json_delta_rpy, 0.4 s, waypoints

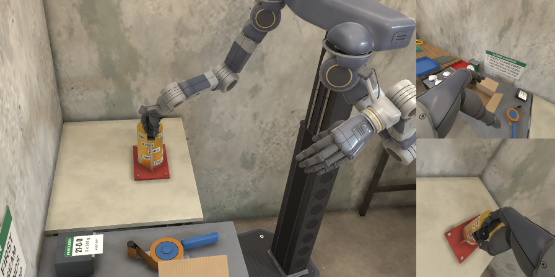R 481 -240 211, 0 1 -100, 29 -96 -1, 23, tips 14 28 124, 24 67 125, 5 64 124, -10 43 56, -22 41 51. L 278 393 552, 49 -50 -71, -78 -62 -11, 96, tips 15 12 123, 21 -106 124, 4 -106 125, -13 -107 122, -28 -104 102. Base. Camera 828 1007 1132, -34 -73 -59, -92 38 7

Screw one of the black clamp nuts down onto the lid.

{"right": {"position": {"x": 1.7, "y": -1.1, "z": 2.3}, "rotation": {"roll": -0.3, "pitch": 0.1, "yaw": 28.5}, "grip": 0.36, "thumb": {"thumb_x": 0.0, "thumb_y": -7.2, "thumb_z": 0.3}, "index": {"index_x": 0.1, "index_y": 5.8, "index_z": 0.0}, "middle": {"middle_x": 0.0, "middle_y": 8.0, "middle_z": 0.2}, "ring": {"ring_x": -0.1, "ring_y": -0.8, "ring_z": 1.4}, "little": {"little_x": 0.2, "little_y": -0.5, "little_z": 1.0}}, "left": {"position": {"x": 0.0, "y": -0.1, "z": 0.0}, "thumb": {"thumb_x": -0.1, "thumb_y": -0.1, "thumb_z": 0.0}}, "base": {"forward": 0.0, "left": -0.1, "turn_left": 0.0}}
